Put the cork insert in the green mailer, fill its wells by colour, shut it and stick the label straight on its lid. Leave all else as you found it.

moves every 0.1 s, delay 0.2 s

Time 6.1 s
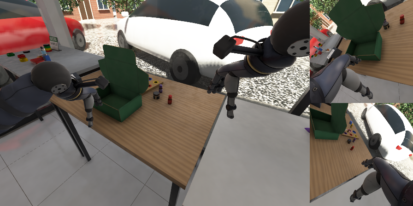C536 R544557329500600500494500600096t515488623i521606624m504606625r487607622l472604602e618540283 L441584348500600500506500400096t515512623i521394624m504394625r488393622l472396602e379570286 E496536

hold
R500498500 L500498500
R500495500e500495500 L500495500e500495500
R500490500e500489500 L500490500e500490500
R500485499e500485500 L500485499e500485499
R500481499e500481500 L500481499e500481500
R500477500e500478500 L500477500e500478500
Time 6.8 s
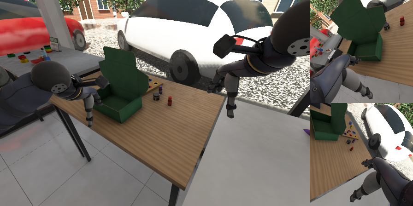C536 R544557329500600500494500600096t515488623i521606624m504606625r487607622l472604602e618540283 L441584348500600500506500400096t515512623i521394624m504394625r488393622l472396602e379570286 E496536

R500473500e499476501 L500473500e501476501
R500473500e499476501 L500473500e501476501
R500477500e500477500 L500477500e500477500
R500478500e500478500 L500478500e500477500
R500478500e500479500 L500478500e500478500
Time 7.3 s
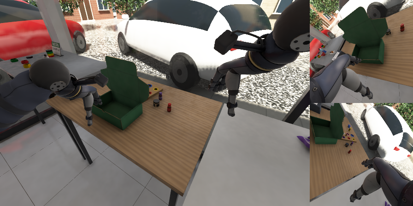C536 R544556329500600500494500600096t515488623i521606624m504606625r487607622l472604602e618540283 L441582348500600500506500400096t515512623i521394624m504394625r488393622l472396602e379570286 E496536

R500480500e500480500 L500480500e500480500
R500480500e500480500 L500480500e500480500
R500481500e500480500 L500481500e500480500
R500480499e500480500 L500480500e500480500
R500481499e500480500 L499481500e500481499
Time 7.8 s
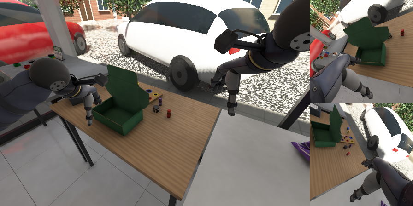C536 R544555329500600500494500600096t515488623i521606624m504606625r487607622l472604602e618540283 L441582348500600500506500400096t515512623i521394624m504394625r488393622l472396602e379570286 E496536

R500479500e500478500 L500478500e500479500
R500478500e500478500 L500478499e500478500
R500477500e500478500 L500477499e500478500
R500479500e500479500 L500479500e500479500
R500480500e500479500 L500480500e500479500
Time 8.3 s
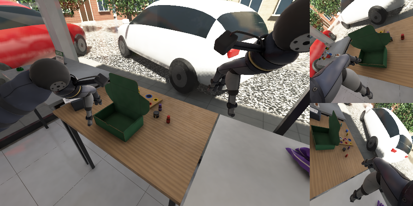C536 R544556329500600500494500600096t515488623i521606624m504606625r487607622l472604602e618540283 L441583348500600500506500400096t515512623i521394624m504394625r488393622l472396602e379570286 E496536

R500479500e500479500 L500479500e500479500
R500478500e500479500 L500478500e500478500
R500480499e500479500 L500479500e500479500
R500482499e501480499 L500482500e499480499
R500486500e501482499 L500486500e499482498
